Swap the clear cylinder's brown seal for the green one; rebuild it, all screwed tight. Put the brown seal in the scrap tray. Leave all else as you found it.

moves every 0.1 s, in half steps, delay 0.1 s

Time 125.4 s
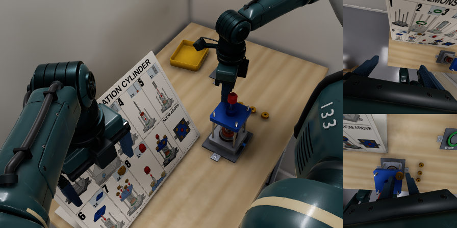C549 R528661403501600500539500592031e594597438 L464620320501600500564499577110e472551247

R500508500
R502500499500502500500
hold
R500500500500492500469
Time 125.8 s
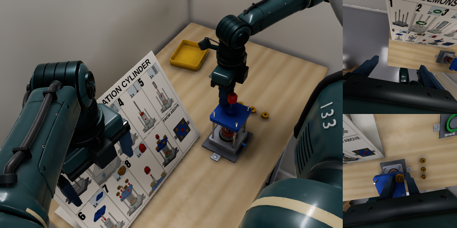C549 R528663403500600500553500585031e594599437 L464620320501600500564499577110e472550247

R500500500500450500500
R500500500500406500500
R501500502500388500500e498490501
R501500502502386499500
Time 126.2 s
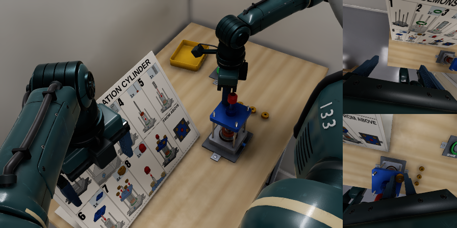C549 R528663402500600499507501600022e594599437 L464620320501600500564499577110e472550247

R501500502502386499500
R501500502502384499500e501488502
R501500502502384499500
R501500502502386499500
